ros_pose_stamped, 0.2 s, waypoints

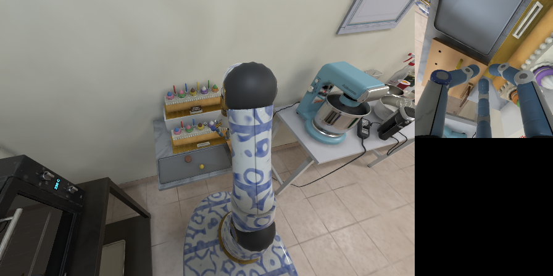R 487 -82 116, 0 0 -100, 100 1 0, 18, tips 0 -17 146, 15 8 147, -15 8 147. Base. Head -14 51. Camera 14 132 724, 61 -16 -78, -25 -97 0
pose: {position: {x: 0.4871, y: -0.0816, z: 0.1158}, orientation: {x: -0.705, y: -0.710, z: 0.003, w: 0.000}}
gripper: {position: 0.0179}
thumb: {thumb_x: 0.0000, thumb_y: -0.0166, thumb_z: 0.1464}
index: {index_x: 0.0149, index_y: 0.0084, index_z: 0.1470}
middle: {middle_x: -0.0149, middle_y: 0.0082, middle_z: 0.1471}
base: {forward: 0.0000, left: 0.0000, turn_left: 0.000}
head: {pan: -0.251, tilt: 0.892}

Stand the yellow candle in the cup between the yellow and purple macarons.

pose: {position: {x: 0.4596, y: -0.1128, z: 0.0976}, orientation: {x: -0.705, y: -0.709, z: 0.005, w: 0.000}}
gripper: {position: 0.0180}
thumb: {thumb_x: 0.0000, thumb_y: -0.0164, thumb_z: 0.1461}
index: {index_x: 0.0151, index_y: 0.0084, index_z: 0.1470}
middle: {middle_x: -0.0151, middle_y: 0.0082, middle_z: 0.1470}
head: {pan: -0.248, tilt: 0.891}
